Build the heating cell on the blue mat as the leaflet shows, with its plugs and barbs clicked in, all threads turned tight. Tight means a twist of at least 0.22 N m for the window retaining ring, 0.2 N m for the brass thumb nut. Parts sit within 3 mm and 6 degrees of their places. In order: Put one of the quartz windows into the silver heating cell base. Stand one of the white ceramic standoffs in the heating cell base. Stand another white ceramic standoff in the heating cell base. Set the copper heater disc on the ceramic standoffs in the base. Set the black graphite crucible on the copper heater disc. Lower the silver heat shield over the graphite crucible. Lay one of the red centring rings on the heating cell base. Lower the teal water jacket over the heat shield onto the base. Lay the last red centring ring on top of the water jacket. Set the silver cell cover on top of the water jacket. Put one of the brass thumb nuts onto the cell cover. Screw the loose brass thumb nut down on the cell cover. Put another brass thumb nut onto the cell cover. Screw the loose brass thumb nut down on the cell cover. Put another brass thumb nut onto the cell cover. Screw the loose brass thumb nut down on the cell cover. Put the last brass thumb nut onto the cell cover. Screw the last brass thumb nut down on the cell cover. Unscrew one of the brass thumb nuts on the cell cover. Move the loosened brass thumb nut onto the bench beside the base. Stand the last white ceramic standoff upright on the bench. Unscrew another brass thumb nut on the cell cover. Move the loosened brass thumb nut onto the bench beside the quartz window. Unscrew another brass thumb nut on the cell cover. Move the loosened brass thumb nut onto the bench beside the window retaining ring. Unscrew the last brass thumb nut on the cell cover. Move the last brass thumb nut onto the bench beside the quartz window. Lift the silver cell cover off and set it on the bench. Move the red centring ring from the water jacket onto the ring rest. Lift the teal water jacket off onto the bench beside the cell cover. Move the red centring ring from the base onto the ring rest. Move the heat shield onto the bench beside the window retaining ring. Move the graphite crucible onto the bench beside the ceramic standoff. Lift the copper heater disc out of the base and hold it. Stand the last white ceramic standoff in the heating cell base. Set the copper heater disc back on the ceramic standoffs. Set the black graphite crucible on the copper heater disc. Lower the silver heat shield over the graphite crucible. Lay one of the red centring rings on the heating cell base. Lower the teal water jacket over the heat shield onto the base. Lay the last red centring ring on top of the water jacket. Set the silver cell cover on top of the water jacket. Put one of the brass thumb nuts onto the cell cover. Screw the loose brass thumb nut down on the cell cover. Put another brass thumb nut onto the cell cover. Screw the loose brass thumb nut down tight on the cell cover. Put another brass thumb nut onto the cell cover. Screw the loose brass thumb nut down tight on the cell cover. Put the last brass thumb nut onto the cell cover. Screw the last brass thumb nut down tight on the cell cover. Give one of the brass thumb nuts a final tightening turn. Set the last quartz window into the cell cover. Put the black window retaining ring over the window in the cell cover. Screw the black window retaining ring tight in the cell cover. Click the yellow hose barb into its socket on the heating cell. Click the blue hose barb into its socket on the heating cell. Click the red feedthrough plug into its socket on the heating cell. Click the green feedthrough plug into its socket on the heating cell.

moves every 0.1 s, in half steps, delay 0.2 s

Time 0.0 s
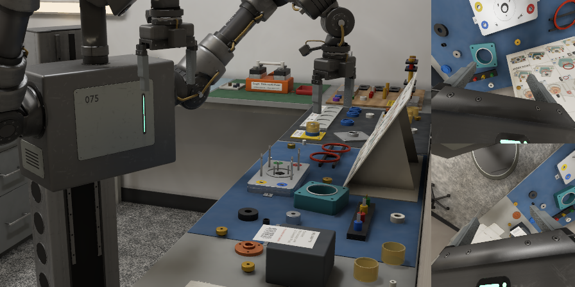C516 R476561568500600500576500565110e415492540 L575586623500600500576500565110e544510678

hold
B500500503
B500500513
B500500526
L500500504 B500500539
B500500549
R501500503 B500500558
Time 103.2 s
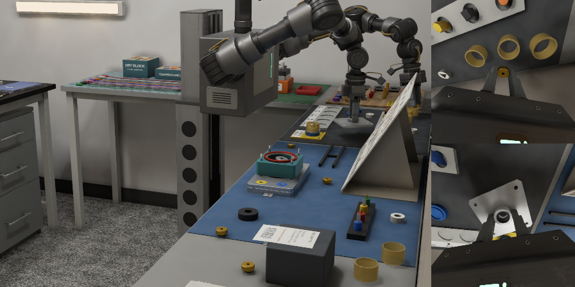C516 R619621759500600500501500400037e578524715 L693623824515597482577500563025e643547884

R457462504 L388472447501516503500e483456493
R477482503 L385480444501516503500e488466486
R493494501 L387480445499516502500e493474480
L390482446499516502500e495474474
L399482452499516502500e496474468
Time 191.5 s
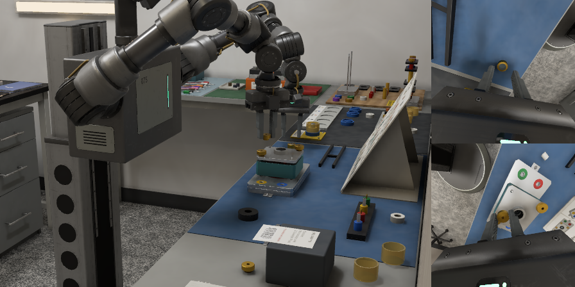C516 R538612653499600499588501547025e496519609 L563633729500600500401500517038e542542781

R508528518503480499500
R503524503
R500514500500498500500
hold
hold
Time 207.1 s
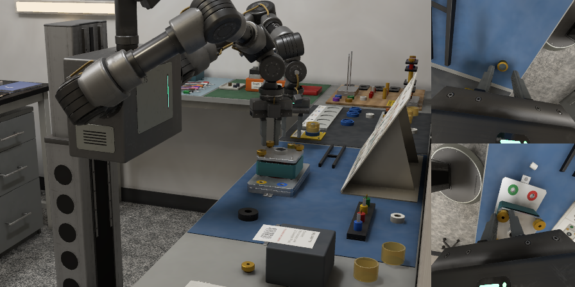C516 R540620660500600500600500493025e503530612 L564633729500600500401500517038e542542781

R500500500500624500500
R500500500500622500500e507514494
R500500500500622500500e501502498
R500500500500622500500e499500497
R500500500500622500500e498498499
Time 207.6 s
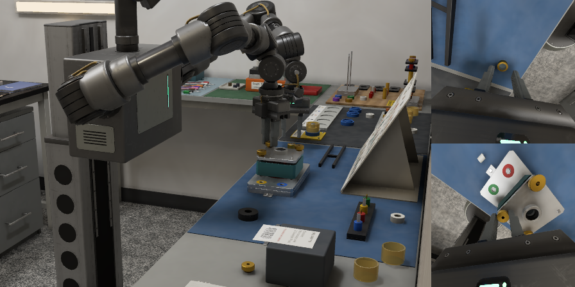C516 R540620660500600500538500407025e506535610 L563633729500600500401500517038e542542781

R501500498500622500500e501502498
R501500498500622500500e500500500
R501500498500622500500e501500498
R501500498500624500500e502500501
R501500498500622500500e498496504
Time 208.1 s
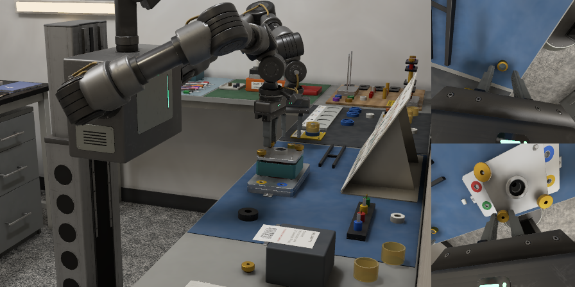C516 R540620660500600501433500426025e505535609 L563633729500600500401500517038e542542781

R501500498500624500500e499500502
R501500498497624501500e500500504
R501500498499624502500e501500503
R501500498500622500500e502502501
R501500498500624500500e499500502
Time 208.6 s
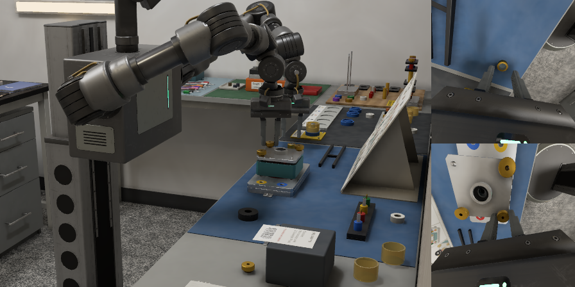C516 R540620660500600500404500527025e506535610 L564633729500600500401500517038e542542781

R501500498500614500500e501502503
R501500498500574500500
R501500498500532500510
R500500500500506500500
R500500500500488500500
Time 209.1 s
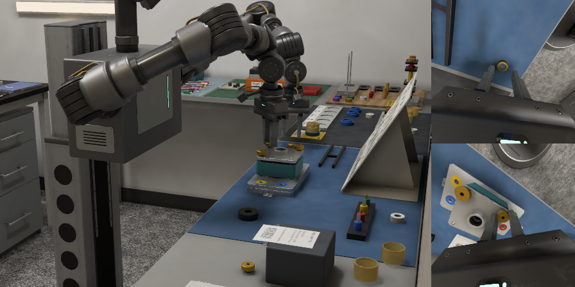C516 R540620660500600500461500592025e506536609 L563633729500600500401500517038e542542781

R498500499500446500500
R498500499500404500500e489476511
R500500500500382500500
R500500500500378500500
R500500500500376500500e483472515
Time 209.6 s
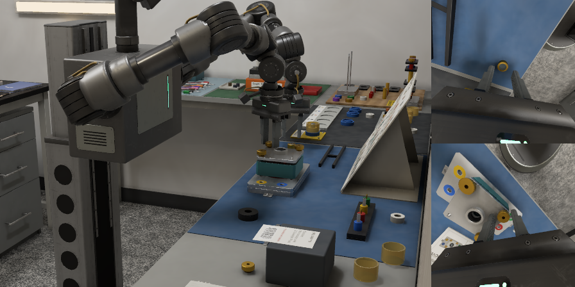C516 R540620659500600500424500565035e504532611 L564633729500600500401500517038e542542781

R500500500500376500500
R498498499500378500500
R498498499500376500500e482472517
R500500500502376501500
R500500500502376501500
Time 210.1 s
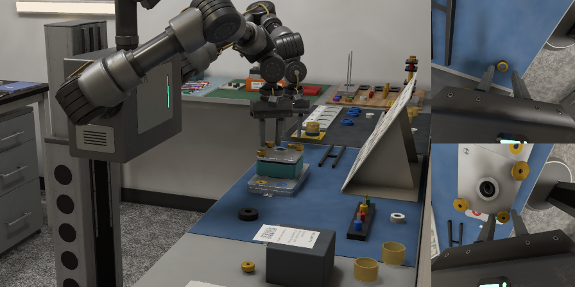C516 R540620660500600500408500461035e500525615 L563633729500600500401500517038e542542781

R500500500501378498500e490488509
R501500498501378498500e495496502
R500498500500380500500e501502498
R500498500500378500500
R500500500502376501500e500498500
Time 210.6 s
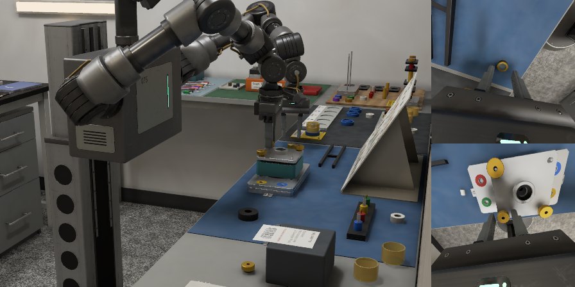C516 R540620660500600500496500400035e498522617 L563633729500600500401500517038e542542781

R498500499500376500500e502504494
R500500500500378500500e502504494
R500500500500378500500e498498499
R500500500502380501500e498498499
R500500500502378501500e501500498
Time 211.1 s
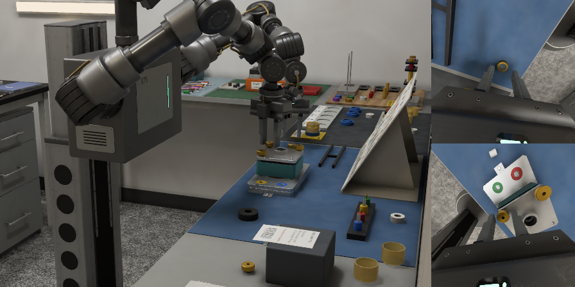C516 R540620660500600500588500453035e498522618 L564633729500600500401500517038e542542781

R501500498500376500500e502502496
R500500500501378498500e500500500
R500500500500378500500e497498501
R500498500500384500487e501500498
R498498499500424500500
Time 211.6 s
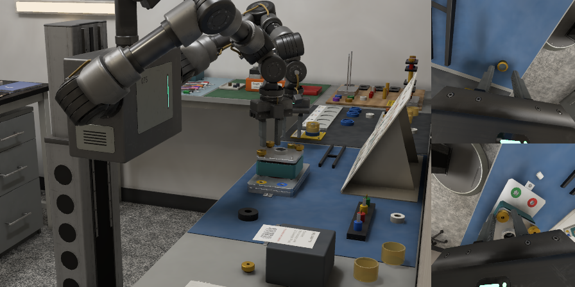C516 R540620660500600500581500558035e498522618 L564633729500600500401500517038e542542781

R498500499500468500500
R500500500500492500500
hold
R500500500500500500495
hold
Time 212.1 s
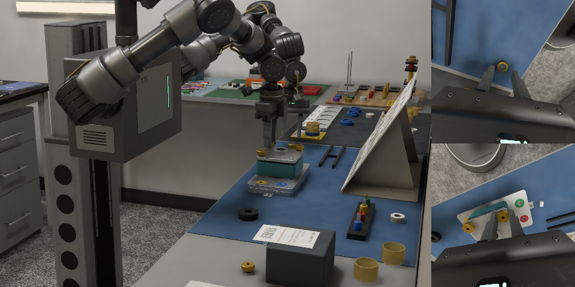C516 R540620660500600500547500588025e498522617 L563633729500600500401500517038e542542781

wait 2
R500500500500550500500
R500500500500600500500
R500500500500622500500
R500500500500624500500
R500500500500622500500
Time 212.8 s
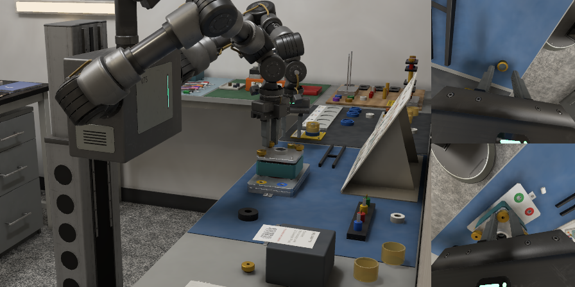C516 R540620660500600500587500549025e500525615 L564633729500600500401500517038e542542781

R500500500500622500500
R500500500500622500500
R500500500500622500500
R502500501500622500500
R502500501500624500500e508516492
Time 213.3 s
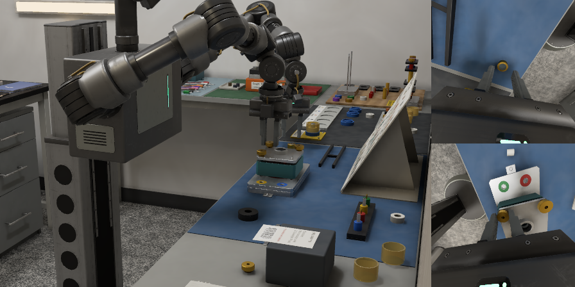C516 R540620659500600499582500443025e505533611 L564633729500600500401500517038e542542781

R500500500500624500500e502504496
R500500500500624500500e499500497
R500502500500624500500e498498499
R500502500500622500500e501502498
R500502500500622500500e500500500
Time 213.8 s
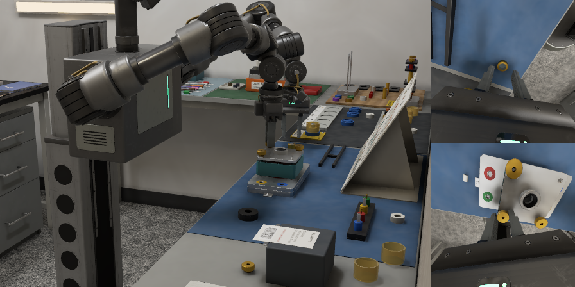C516 R540620660499600500485500401025e505535610 L563633729500600500401500517038e542542781

R500502500500622500500e502502501
R500502500500622500500e502502501
R500502500499624502500e500500500
R500502500499624502500e501502503
R500502500499622502500e499500502
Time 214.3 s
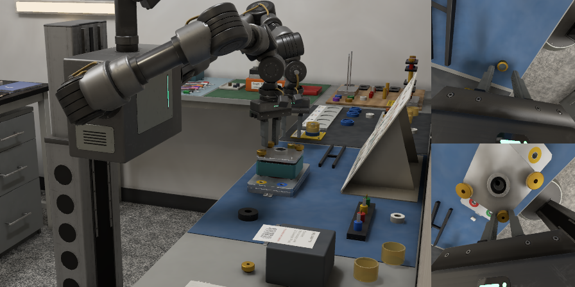C516 R540620660500600501404500470025e506535609 L563633729500600500401500517038e542542781

R500502500500622500500e499498502
R500502500498624499500e502502501
R500502500500624500500e502502501
R500502500500614500500e502504501
R500502500500576500500
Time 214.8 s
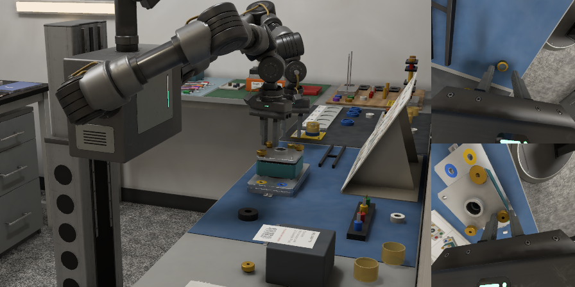C516 R540620660500600500431500573025e506535609 L563633729500600500401500517038e542542781

R500500500500532500510
hold
R500500500500490500500
R500500500500446500500
R500500500500402500500e488478508
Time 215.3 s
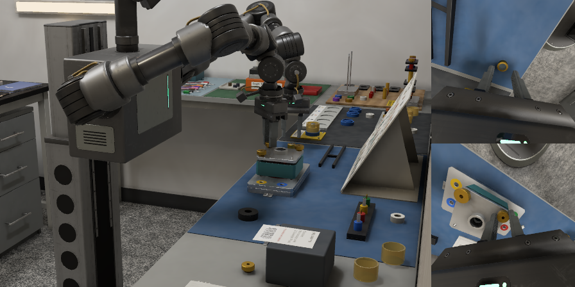C516 R540620660500600500458500591025e506536609 L563633729500600500401500517038e542542781

R500502500500382500500
R501500498500378500500
R501498498500378500500e483470515
R500498500500378500500
R500500500500378500500
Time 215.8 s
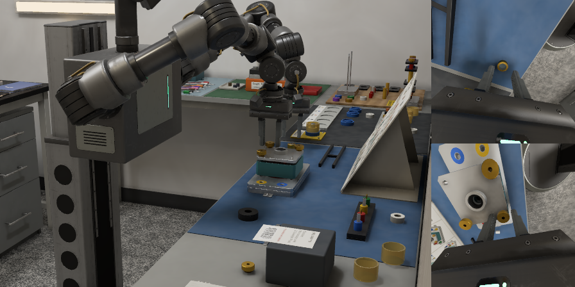C516 R540621660500600500401500513035e503529612 L564633729500600500401500517038e542542781

R500500500500376500500e482472518
R498500499500376500500
R498498499502378501500
R500500500502378501500e492490508
R501500498501376498500e497498501
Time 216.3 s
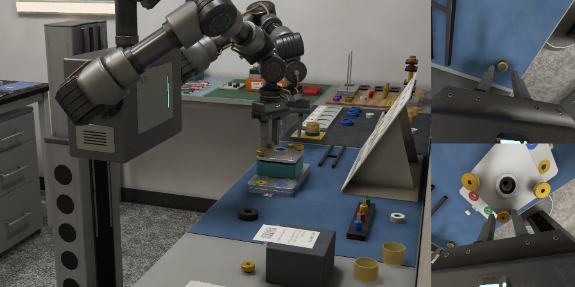C516 R540620660499600500445500417035e498523617 L563633729500600500401500517038e542542781

R501500498501378498500e501502498
R500498500500378500500e500500500
R500498500500378500500e500500500
R500500500500376500500e500500500
R500500500502376501500e501502498
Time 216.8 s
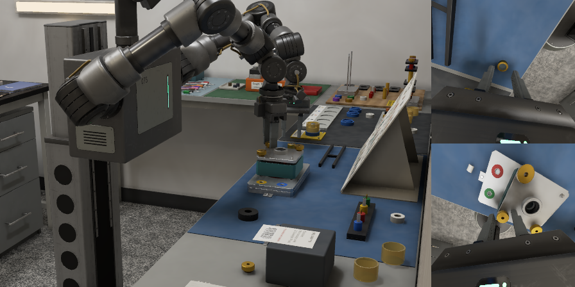C516 R540620660500600500551500414035e498522618 L564633729500600500401500517038e542542781

R500500500502378501500e500498500
R500500500500376500500e500500500
R498500499501378498500e501500498
R500500500500378500500e502502496
R500498500500378500500e500498500
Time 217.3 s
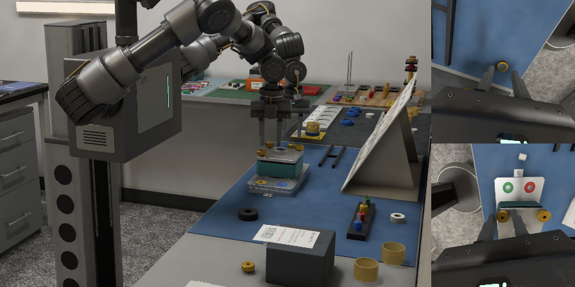C516 R540621660500600500600500508035e498522617 L563633729500600500401500517038e542542781

R500500500500378500500e498498504
R498500499500386500487e501502498
R498500499500424500500
R500500500500468500500
R500500500500492500500
